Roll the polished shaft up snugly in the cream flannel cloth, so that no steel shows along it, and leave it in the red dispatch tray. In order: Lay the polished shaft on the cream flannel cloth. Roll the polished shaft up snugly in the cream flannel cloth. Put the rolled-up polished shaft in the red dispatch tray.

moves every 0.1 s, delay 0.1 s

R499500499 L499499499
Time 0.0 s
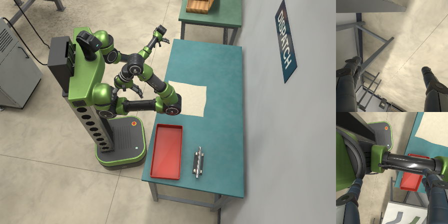C559 R451733415500600500598500517126t500425646i512574647m488574647e510752416 L489862664527588540406533490126t500575645i512426647m488426647e438834580

R499499499 L499498499
R499497499e500499501 L499495499e501496500
R499493499e500495500 L499492500e501492500
R499488499e500490500 L500487500e501487500
R499484498e500486500 L500483500e501483500
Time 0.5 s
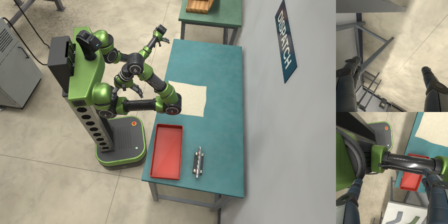C559 R451732416500600500598500517126t500425646i512574647m488574647e510751416 L489861664527588540406533490126t500575645i512426647m488426647e438833580

R499479498e500481501 L499478499e501479500
R499475498e500477501 L499474499e501475500
R498471499e500473501 L499470499e501472500
R498467499e500469501 L499466499e501470501
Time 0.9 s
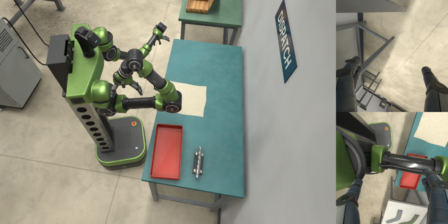C559 R451726415500600500598500517126t500425646i512574647m488574647e510746416 L489854664527588540406533490126t500575645i512426647m488426647e438827580

R498466499e500468501 L499465499e502469501
R499467499e500469501 L499465499e501469501
R499468499e500470501 L499467499e501469501
R499470499e500472501 L499468499e501469500
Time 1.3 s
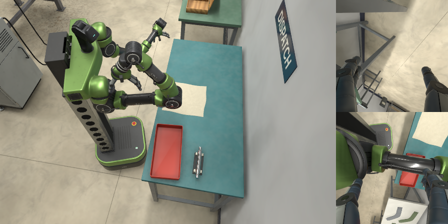C559 R451715415500600500598500517126t500425646i512574647m488574647e510735416 L489844664527588540406533490126t500575645i512426647m488426647e439818580

R499470499e500472501 L500469499e501469500
R499470499e500472501 L499469499e501469500
R499470498e500472501 L499469499e501469500
R499469498e500471500 L499469499e501469500
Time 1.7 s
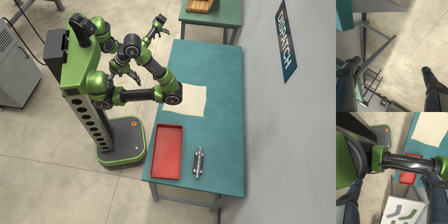C559 R451706416500600500598500517126t500425646i512574647m488574647e510726416 L489835664527588540406533490126t500575645i512426647m488426647e439809580

R499471498e500472500 L499470499e501469500
R498470499e500472501 L499469499e501469500
R498471499e500473501 L499470499e501469500
R498469499e500471501 L499468499e501469500
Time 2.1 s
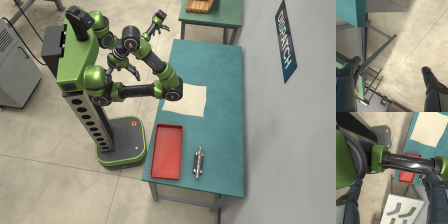C559 R451697415500600500598500517126t500425646i512574647m488574647e510717416 L489825664527588540406533490126t500575645i512426647m488426647e439800580

R499470499e500472501 L499469499e501469500
R499469499e500471501 L499468499e501469501
R499470498e500472501 L500468499e501469501
R499470498e500472501 L500469499e501470500
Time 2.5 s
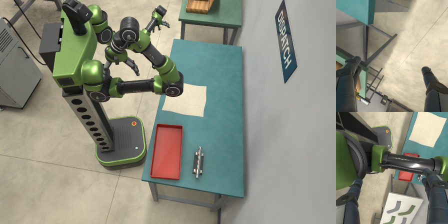C559 R451688416500600500598500517126t500425646i512574647m488574647e510708416 L489816664527588540406533490126t500575645i512426647m488426647e439791580

R499471498e500473501 L500470499e501470500
R499472499e500473501 L499471499e501470500
R499470499e500472501 L499469499e501470500
R498471499e500472501 L499469499e501470500
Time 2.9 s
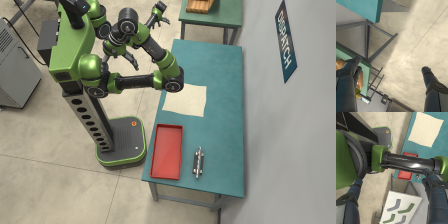C559 R451679415500600500598500517126t500425646i512574647m488574647e510699416 L489807664527588540406533490126t500575645i512426647m488426647e439781580

R498471499e500473501 L499470499e501470500
R498470498e500472501 L499469499e501470500
R499471498e500473501 L499470499e501470500
R499470498e500472501 L499469499e501470500
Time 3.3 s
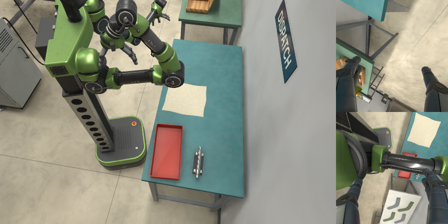C559 R451670416500600500598500517126t500425646i512574647m488574647e510690416 L489798664527588540406533490126t500575645i512426647m488426647e439773580

R499472499e501474501 L499470499e501470500
R499471499e500473501 L499470499e501470500
R499471499e500473501 L499470499e501470500
R498471498e500473501 L499471499e501470500
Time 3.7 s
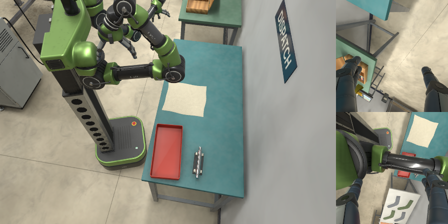C559 R451660416500600500598500517126t500425646i512574647m488574647e510678416 L489788664527588540406533490126t500575645i512426647m488426647e439761580

R498470498e500472501 L499470499e501470500
R498470498e500472501 L499469499e501470501
R499471499e500474501 L499470499e501470500
R499471499e500474501 L499469499e501470500
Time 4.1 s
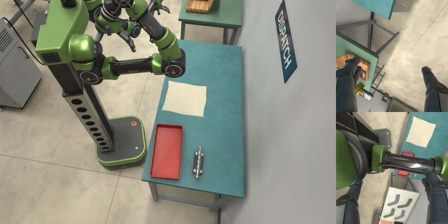C559 R451652415500600500598500517126t500425646i512574647m488574647e510672416 L489780664527588540406533490126t500575645i512426647m488426647e439755580

R499472499e501474501 L499470499e501470500
R499471498e500473501 L499470499e501470500
R498471498e500473501 L499470499e501470500
R498473498e501474501 L499472499e501470500
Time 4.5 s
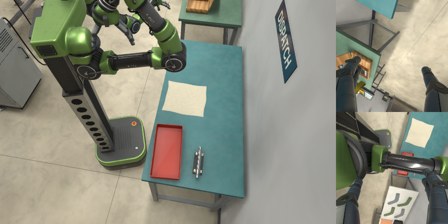C559 R451643416500600500598500517126t500425646i512574647m488574647e510663416 L489771664527588540406533490126t500575645i512426647m488426647e439746580

R498476498e501477501 L499474499e500471499
R499480499e501481501 L499478499e500474499
R499484499e501486501 L499483499e500480499
R499488499 L499488499e501486500
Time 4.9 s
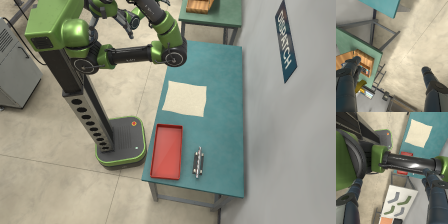C559 R451636415500600500598500517126t500425646i512574647m488574647e510655416 L489764664527588540406533490126t500575645i512426647m488426647e438737580

L499492499
hold
hold
hold
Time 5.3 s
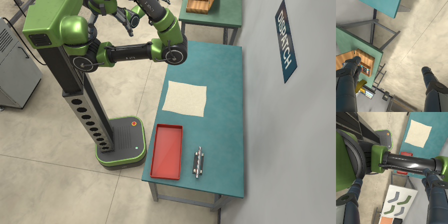C559 R451634416500600500598500517126t500425646i512574647m488574647e510652416 L489762664527588540406533490126t500575645i512426647m488426647e438734579

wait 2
R501499501501499505500t500507500i500493500m500493500 L498499497500500496500t500492500i500508500m500508500
R505498505502499511500t500512500i500488500m500488500 L498501494501500492500t500488500i500512500m500512500
R512496512504497523500t500511500i500489500m500489500 L497504487500500488500t500488500i500512500m500512500
R519494519505496535500t500511499i500490499m500490499 L497507479500501486500t500489500i500511500m500511500
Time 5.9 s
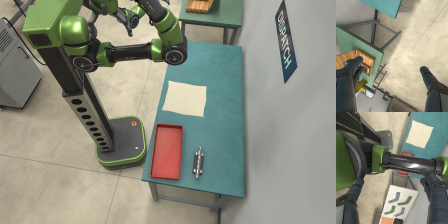C559 R452633416496600500598504518119t500431646i512567647m488567647e511654417 L489762663529587540407536490118t500569646i512433647m488433647e437735579

R527493524504494550500t500511500i500489500m500489500 L497511467499501485500t500489500i500511500m500511500
R534492527502493560500t500511500i500489500m500489500 L497516457498501486500t500489500i500511500m500511500
R540490526499493567500t500512500i500488500m500488500 L497519448497502487500t500489500i500511500m500511500
R545489522497493570500t500511500i500489500m500489500 L497521443496502488500t500489500i500511500m500511500
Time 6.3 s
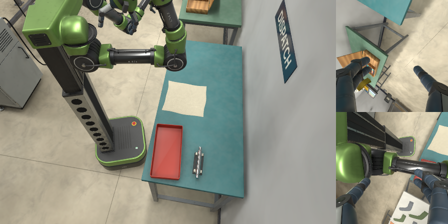C559 R458631423453588503586545524092t500445646i512554647m488554647e511675426 L489765655542582539414549490091t500555646i512446647m488446647e431743572

R550489516495493570500t500511500i500489500m500489500 L497521440496503490500t500489500i500511500m500511500
R556490510493493569500t500511500i500489500m500489500 L496521438495503492500t500489500i500511500m500511500
R563492504493493567500t500506500i500495500m500495500 L496521438495503494500t500489500i500512500m500512500
R569495500492493565500t500502500 L496522438495503495500t500488500i500512500m500512500
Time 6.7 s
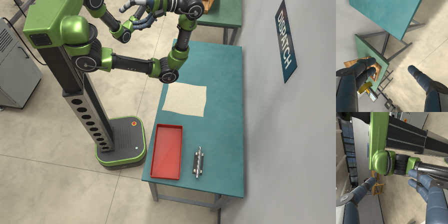C559 R471626429406533494530592525066t500458646i512541647m488541647e501705433 L488772638552578535419558490066t500542646i512459647m488459647e422751559

R576500495493493563500t500505499i500496499m500496499 L497522439495503497500t500497499i500502499m500502499
R581506492493493561500t500513498i500490499m500490499 L497522440495503498500t500489497i500509498m500509498
R584514488493494559500t500503500i500498500m500498500 L498522440495503499500t500497500i500502500m500502500
R585521485493494557500t500498500 L497522439495503500500t500489498i500509499m500509499
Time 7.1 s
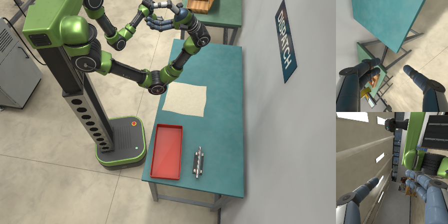C559 R494623429407465487464592517054t500465645i512536646m488536646e487727431 L488779619556577530422561489048t500533645i512468646m488468646e414756546

R585529483494494554500t500494501 L496522439495503500500t500500501i500501501m500501501
R585537481495494553500 L495522440495503501500t500495499i500505499m500505499
R583545480495494552500 L493523440495503501500t500504502i500499501m500499501
R580553479495494551500 L490523441495502502500t500503501
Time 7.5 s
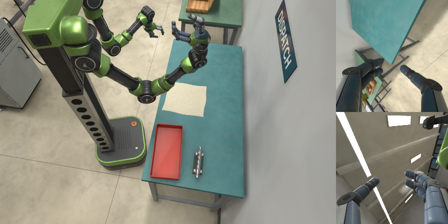C559 R522630424443419487418556508056t500463645i512536647m488536647e473741426 L487786600557579524421561489036t500526645i512473646m488473646e406759536

R575561478495494549500 L487523442494502503500
R570567478495494548500 L483522443494502504500i500499500m500499500
R564574478496494547500 L480523444495502504500
R559580478496495547500 L476523445495502505500
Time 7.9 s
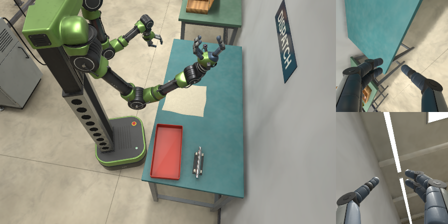C559 R547647419493401490400507500056t500463646i512536647m488536647e460749422 L484793582555581519419558487039t500529646i512473647m488473647e397759529

R551587478496495547500 L473522448495502505500
R544592478495495546500 L471521452495502506500
R535597479495494545500 L469519456496502506500
R527600480494494545500 L468518459496502506500
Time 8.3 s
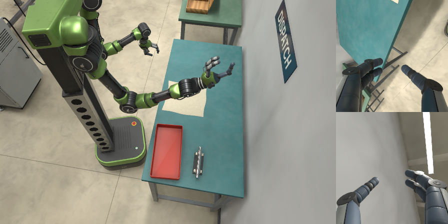C559 R566673412542409495409459496056t500463646i512536647m488536647e449754419 L477800566551585514416553486040t500529646i512472647m488472647e386758524

R518602481494494544500 L465518461496501506500
R510603481494495544500 L463517463497501507500
R501605481494495543500 L461517465497501507500
R494605480494495543500 L460516467497501508500
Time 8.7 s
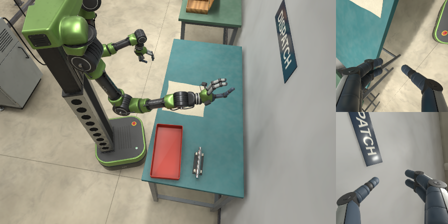C559 R575705406578438504438422495056t500463646i512536647m488536647e440756417 L467806553545589510413546485040t500529646i512472647m488472647e376756522

R485604479493495543500 L458516470497500508500
R478603479493496542500 L457515472497500508500
R470601478493496542500 L459514475498500507500
R463599476493497542500 L463511479498500507500
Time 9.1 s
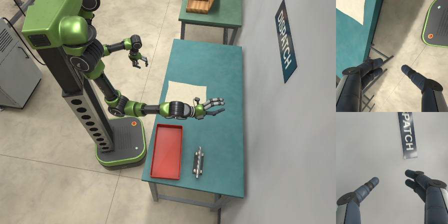C559 R573738400597478512478402499056t500463646i512536647m488536647e435757416 L454811543538592508409538484040t500529646i512472647m488472647e365753522

R456595474493497542500 L471508485
R450591472493497542500 L479506490499500504500
R444587471493497542500
R439582470493498543500
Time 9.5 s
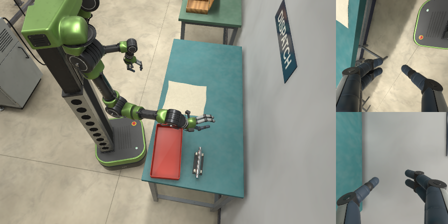C559 R561770393596523515522403507056t500463646i512536647m488536647e432758415 L444814538532594506407533484040t500529646i512472647m488472647e358750523

R433576469493499543500 L497500499
R429570468494500543500 L498500500
R428560469494500542500
R430550471494501539500
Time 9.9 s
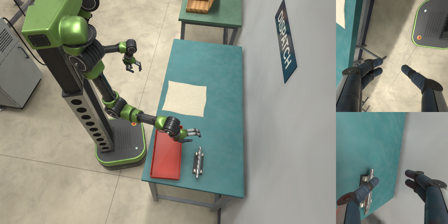C559 R541796383577563514561422514056t500463646i512536647m488536647e432758414 L443815537531595506407532484040t500529646i512472647m488472647e357750523

R439537475495501534500
R449527479496501528500
R463518485497501521500
R474511490497501515500
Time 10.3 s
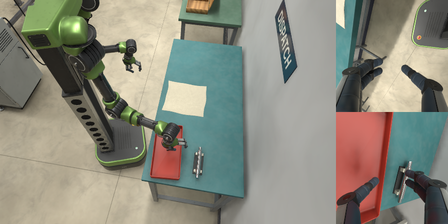C559 R521810375548587510585451517056t500463646i512536647m488536647e433757413 L443815537531595506407532484040t500529646i512472647m488472647e357750523

R485506495
hold
hold
hold
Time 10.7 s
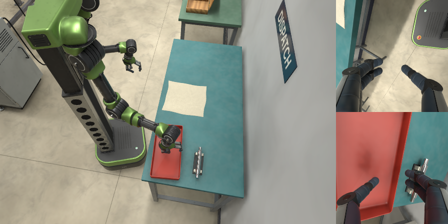C559 R514813372537593507591463517056t500463646i512536647m488536647e434757412 L443815537531595506407532484040t500529646i512472647m488472647e357750523

hold
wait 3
R499498501 L498499500
hold
hold
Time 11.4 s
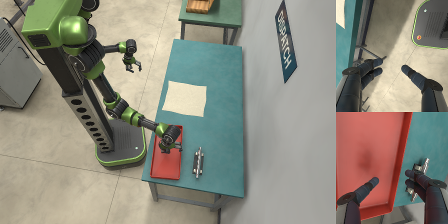C559 R514813372536593507591463517056t500463646i512536647m488536647e434757412 L443815537531595506407532484040t500529646i512472647m488472647e357750523

hold
hold
B505502497
B513504492
B523507486
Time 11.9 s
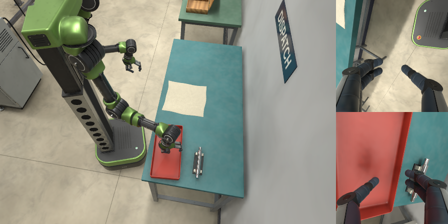C559 R514813372536593507591463517056t500463646i512536647m488536647e434757412 L443815537531595506407532484040t500529646i512472647m488472647e358749524

B532510480
R503501502 B541513475
B548515470
L502501502 B554516466
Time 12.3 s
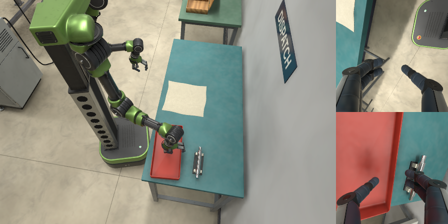C559 R520813371537593505592463512056t500463646i512536647m488536647e443757416 L458815539532595504406532489040t500529646i512472647m488472647e372749531

B559517463
B562518462
B563518461
B563518461
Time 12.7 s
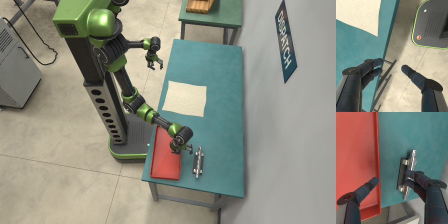C559 R532813369537593501593463503056t500463646i512536647m488536647e459757421 L488815543532595501405532499040t500529646i512472647m488472647e401749543

B562518461
B559517463
B555516466
B548515470
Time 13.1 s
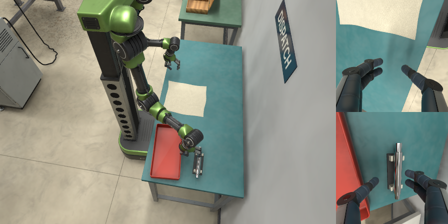C559 R544813365537593497593463492056t500463646i512536647m488536647e477757425 L521815543531595497406531510040t500529646i512472647m488472647e434750552

B541513474
B533510479
B524507485
B514504491
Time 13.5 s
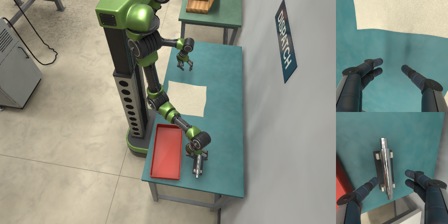C559 R552813361536593494592463485056t500463646i512536647m488536647e490757426 L543815540531595495407531517040t500529646i512472647m488472647e457749557

hold
hold
R498499500
hold
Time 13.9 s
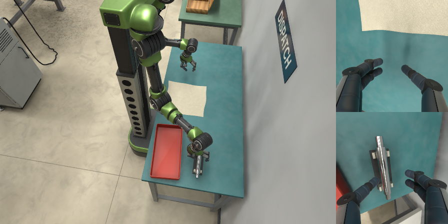C559 R553813360536593493591463483056t500463646i512536647m488536647e493757426 L547815539531595494407532518040t500529646i512472647m488472647e461749558

hold
hold
hold
hold
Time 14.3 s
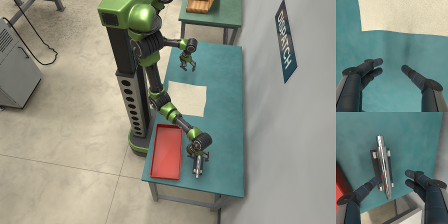C559 R553813360536593493591463483056t500463646i512536647m488536647e493757426 L546815539531595494407532518040t500529646i512472647m488472647e461750557

hold
R498504500501500503500t500502500i500498500m500498500
R499510499501500507500t500505500i500495500m500495500
R501517498502500513500
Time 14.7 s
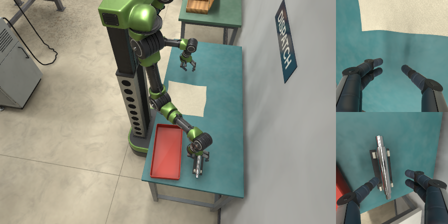C559 R553813360536593493592464483056t500463646i512536647m488536647e493757426 L546815539531595494407532518040t500529646i512472647m488472647e462749557

R501523497503499517500t500505500i500495500m500495500
R501527498503499518500t500505500i500495500m500495500
R500527498503499516500t500505500i500495500m500495500
R500524500502500513500t500505500i500495500m500495500
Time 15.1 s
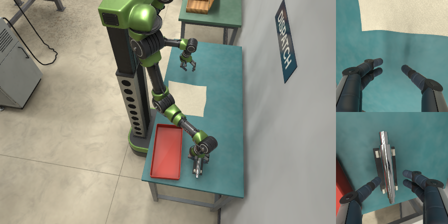C559 R553820359521598496596478483045t500469646i512531647m488531647e499755421 L547815539531595494407532518040t500529646i512472647m488472647e462750557

R499520500501500509500t500505500i500495500m500495500
R499513501501500506500t500505500i500495500m500495500
Rt500505500i500495500m500495500
Rt500505500i500495500m500495500
